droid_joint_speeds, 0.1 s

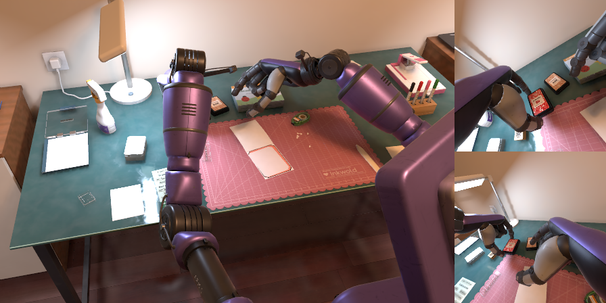R joints 94 0 -46 54 64 -58 46, 1061 179 119, -12 74 -67, 99 15 0, 73, tips 27 14 218, 27 149 220, 11 76 130, -17 70 116, -37 68 104. L joints 88 13 -21 64 17 -92 21, 1116 365 69, 5 -3 -100, -98 -17 -4, 61, tips 26 -23 218, 26 -140 219, 11 -79 110, -17 -75 98, -38 -74 89. Torso joints 154. Camera -71 474 967, 72 -15 -68, -21 -98 -1

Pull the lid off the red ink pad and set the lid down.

[-0.04, -0.06, -0.01, -0.04, -0.03, 0.07, 0.06, 0.57, 0.000, 0.000, 0.000, 0.000, 0.000, 0.000, 0.000, 0.000, 0.000, 0.000, 0.000, 0.000, 0.000, 0.000, 0.000, -0.17, 0.04, -0.10, 0.52, 0.08, -0.29, 0.24, 0.73, 0.000, 0.000, 0.000, 0.000, 0.000, 0.000, 0.000, 0.000, 0.000, 0.000, 0.000, 0.000, 0.000, 0.000, 0.000, -0.001]
